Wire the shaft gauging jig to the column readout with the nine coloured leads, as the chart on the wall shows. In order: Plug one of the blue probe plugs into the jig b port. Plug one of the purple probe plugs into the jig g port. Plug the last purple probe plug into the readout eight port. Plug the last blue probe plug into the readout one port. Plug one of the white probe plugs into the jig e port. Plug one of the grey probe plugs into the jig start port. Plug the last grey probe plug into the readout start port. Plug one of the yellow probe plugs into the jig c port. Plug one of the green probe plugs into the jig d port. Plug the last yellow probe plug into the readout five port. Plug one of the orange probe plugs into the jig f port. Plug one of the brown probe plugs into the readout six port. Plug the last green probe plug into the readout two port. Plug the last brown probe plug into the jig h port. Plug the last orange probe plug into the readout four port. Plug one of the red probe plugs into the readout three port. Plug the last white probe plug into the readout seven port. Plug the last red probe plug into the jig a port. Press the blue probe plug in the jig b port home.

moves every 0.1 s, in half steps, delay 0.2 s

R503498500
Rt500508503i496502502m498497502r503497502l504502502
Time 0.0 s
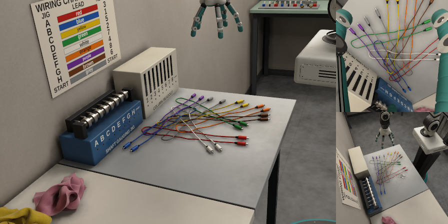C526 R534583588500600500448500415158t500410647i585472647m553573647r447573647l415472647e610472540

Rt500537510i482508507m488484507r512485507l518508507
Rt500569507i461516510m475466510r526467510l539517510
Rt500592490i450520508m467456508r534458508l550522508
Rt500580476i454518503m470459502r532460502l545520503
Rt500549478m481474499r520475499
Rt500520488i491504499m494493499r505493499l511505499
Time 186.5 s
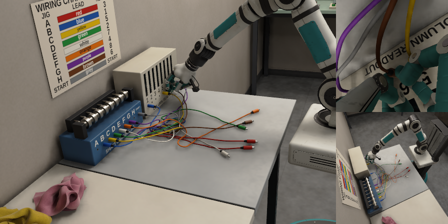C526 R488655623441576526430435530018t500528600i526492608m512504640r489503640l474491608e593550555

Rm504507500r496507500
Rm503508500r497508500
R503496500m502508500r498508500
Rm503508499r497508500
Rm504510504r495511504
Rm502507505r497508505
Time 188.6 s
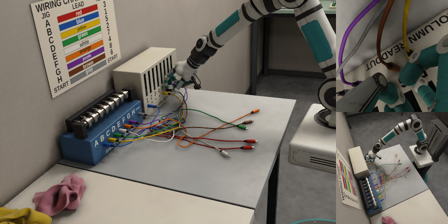C526 R490652623441576526430435530039t500528600i526492608m515520646r479521645l474491608e595549554

R535458481495474484500r505499502
R543464473495454481500r502501502
R546474467496442479500m499500500
R545484464499438479500r500501500
R545488461499438482500
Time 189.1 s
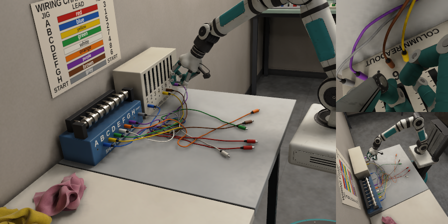C526 R499644616448585506415447508035t500528600i526492608m515520646r486519647l474491608e601546552

R544492458501438483500
R543496457504436485500
R542498454504436488500
R542500452503436490500
R542502449504436491500
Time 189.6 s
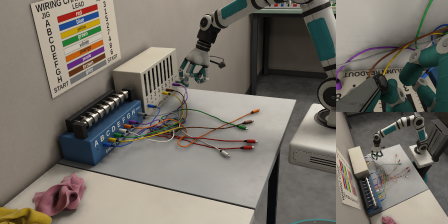C526 R511642604465592483419461457035t500528600i526492608m514520646r485520646l474491608e603546551

R542504449505436494500
R543504447504436495500
R541506446502436497500
R540508445501436498500
R540508445500436500500
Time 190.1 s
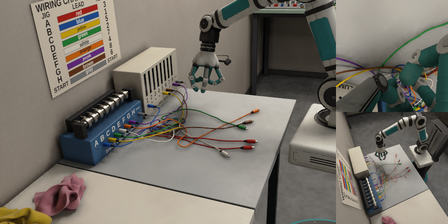C526 R522644589484594471456467416035t500528600i526492608m514520646r485520646l474491608e604544548

R541510443498438499500
R541512443497438498500
R537512442494438498500
R537514442493438500500
R538516441491438498500
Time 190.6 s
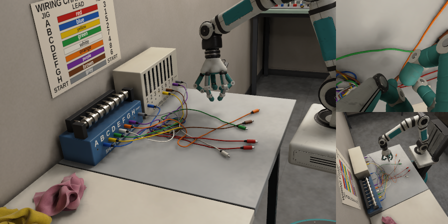C526 R533647574504594466511466407035t500528600i526492608m514520646r485520646l474491608e606543543

R538520441491438496500
R537524442489438494500
R534528446488444493500
R532532451489452491500
R524534465492468491500
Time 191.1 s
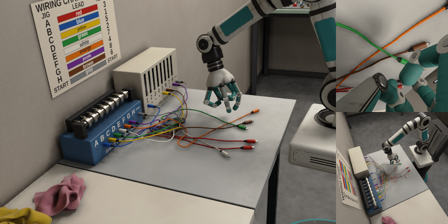C526 R543653558528590467558457431035t500528600i526492608m514520646r485520646l474491608e603543540

R515536481493488492500
R509526492
hold
hold
R502508501
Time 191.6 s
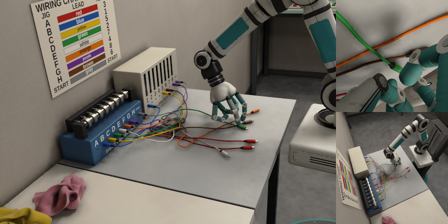C526 R547661552537587467564450442035t500528600i526492608m514520646r485520646l474491608e598545541

R500520500498502499500
R501522498
R503516500
R504508501
hold
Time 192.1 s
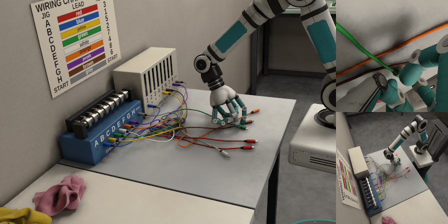C526 R546665552537586466563449441035t500528600i526492608m514520646r485520646l474491608e595546542

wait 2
Rm495493500r505494500
Rm490486492r510487492
Rr510487491
Rm490487491r510487491
Rm487490490r513490490
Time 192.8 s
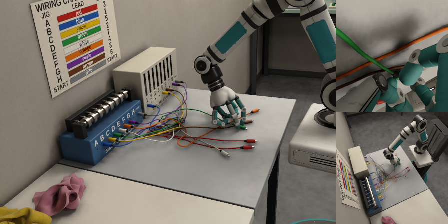C526 R546665552537586466563449441025t500528600i526492608m511512645r488513644l474491608e595546542

Rm483493489r516493490
Rm482496490r518496490
R502500501m482498491
Rr518498491
hold
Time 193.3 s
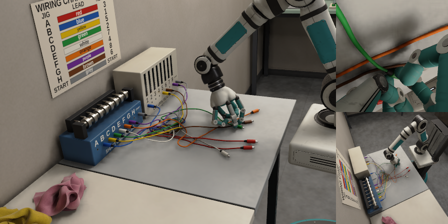C526 R546665552537586466563449441018t500528600i526492608m511504640r489505640l474491608e595546542

hold
R499474502502502504500
R496448505505508506500
R490434513510524510500
R484432521511542511500
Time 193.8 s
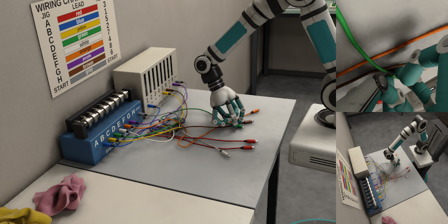C526 R546662552535587466563451440019t500528600i526492608m511504640r489506641l474491608e599544541

R479436524511552509500
R476444525511554506500
R472452527511554506500
R469458527510556503500
R468464526509556502500
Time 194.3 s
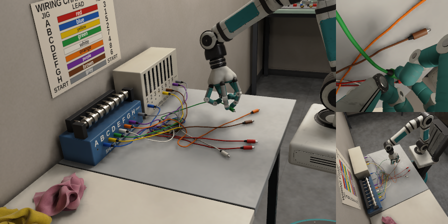C526 R539646558514593466535463414019t500528600i526492608m511504640r489506641l474491608e612541537

R468470526509556502500
R468474526509556502500
R466478524507556500500
R463480525504558501500
R463484525503558500500
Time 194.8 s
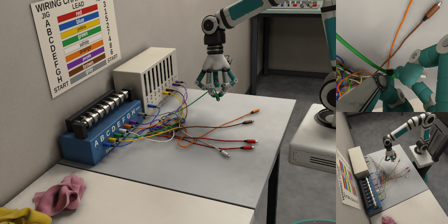C526 R530637565496596472486472405019t500528600i526492608m511504640r489506641l474491608e614540536

R463490525501558498500
R461492525500558500500
R460496522500556503500
R460498522500556503500
R459502521498558503500
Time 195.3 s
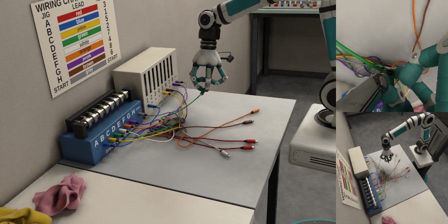C526 R518634572483596479438473426019t500528600i526492608m511504640r489506641l474491608e612541537

R457504523496558505500
R456506522498556506500
R457512520498556509500
R457516520499558512500
R455518519499558512500
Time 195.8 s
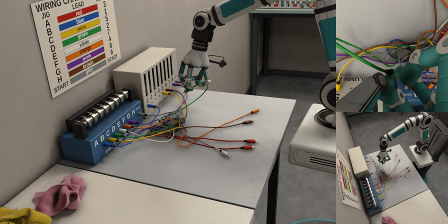C526 R505636579471595490410470469019t500528600i526492608m511504640r489506641l474491608e607542539

R454524518499556512500
R453528519502554514500
R453532519503554515500
R451536518505552516500
R451542518505544516500
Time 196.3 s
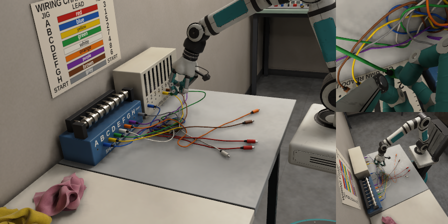C526 R492643585460591508410459518019t500528600i526492608m511504640r489506641l474491608e600544541

R455542519506532515500
R465536516506518512500
R477526513504506511500
R490512507
hold
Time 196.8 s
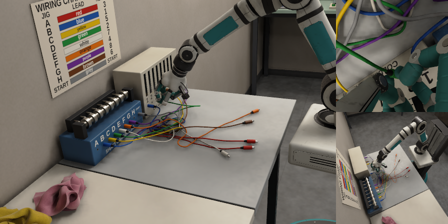C526 R479654590454585525425448541019t500528600i526492608m511504640r489506641l474491608e590549543

R502498501
R504498501502500501500
hold
hold
R502498501
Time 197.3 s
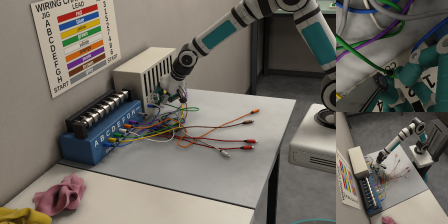C526 R478655590453584526426446540019t500528600i526492608m511504640r489506641l474491608e589549543

R499498502
R496498502500506500500
R495498504500510500500
R495498504
R495498504
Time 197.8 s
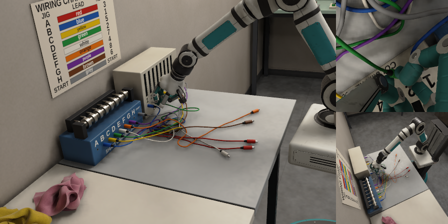C526 R477655591453584527427446542019t500528600i526492608m511504640r489506641l474491608e588549543

R495498504
R495498504499500504500
R492496507494496511500
R490494510489494517500
R487494510489498521500
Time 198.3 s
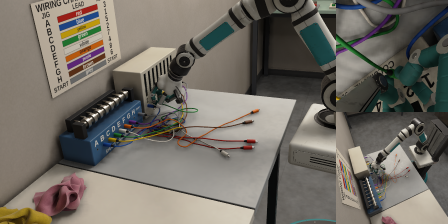C526 R476655591452583527429445544018t500528600i526492608m511503640r488505640l474491608e588550544

R487494510489500521500
R488496509496502515500
R491496508509502504500
R490494503516500499500
R490494503517500498500
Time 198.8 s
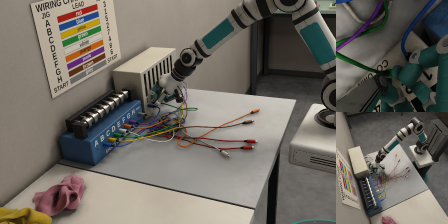C526 R473655593441578522437439547017t500528600i526492608m509498636r488501637l474491608e588550545

R490494503518500496500
R490496503519498495500
R489496501521498496500
R489494501521500496500
R488494503522500494500
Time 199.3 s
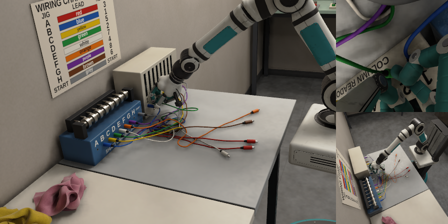C526 R473655593445576534433436536017t500528600i526492608m509497635r487500637l474491608e587550543

R488496503522500494500
R489496504507500500500
R491496506488498509500
R491496508479498511500
R491496508479500511500
